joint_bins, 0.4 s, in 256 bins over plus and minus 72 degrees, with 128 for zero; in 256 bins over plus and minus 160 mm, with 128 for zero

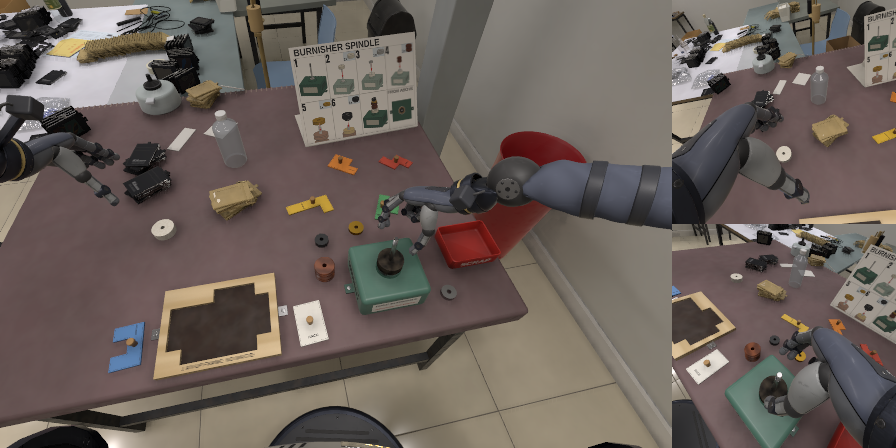R joints 89 53 -113 108 100 -27 12, 476 -112 209, -27 32 -91, 78 63 -1, 64, tips 15 7 124, 24 86 126, 6 86 125, -10 40 66, -21 39 60. L joints 87 90 -93 111 71 -44 63, 520 421 308, 18 -38 -91, -90 -43 0, 96, tips 15 12 123, 21 -106 124, 4 -106 125, -13 -107 122, -28 -104 102. Torso joints 795. Base. Head 2 53. Camera 124 3 713, 60 2 -80, 3 -100 0

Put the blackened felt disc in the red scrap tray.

114 121 125 116 128 140 118 170 128 128 128 128 128 128 128 128 128 128 128 128 128 128 128 128 128 128 128 129 128 127 255 128 128 128 128 128 128 128 128 128 128 128 128 128 128 128 127 128 128 128 128 128
